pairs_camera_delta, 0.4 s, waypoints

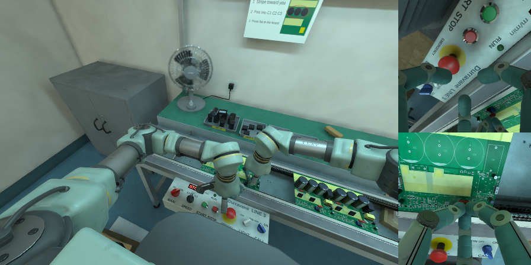R 221 200 644, -3 73 68, 69 50 -52, 0, tips 0 -7 148, 7 5 148, -8 5 148. L 100 249 560, 11 78 62, -71 -38 59, 36, tips 0 26 133, 22 -13 133, -23 -13 133. Base. Head 22 42. Camera 680, 3 -73 -68

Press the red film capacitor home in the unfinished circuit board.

R: position x=+0 y=+6 z=+5 thumb thumb_x=+0 thumb_y=+5 thumb_z=-3 index index_x=-7 index_y=-5 index_z=-4 middle middle_x=+5 middle_y=-4 middle_z=-4 | L: position x=+0 y=+0 z=-1 grip=+1 thumb thumb_x=+0 thumb_y=+0 thumb_z=+0 index index_x=+0 index_y=+0 index_z=-1 middle middle_x=+0 middle_y=+0 middle_z=-1 | base forward=+0 left=+0 turn_left=+0.0 | head pan=-0.1 tilt=+0.0
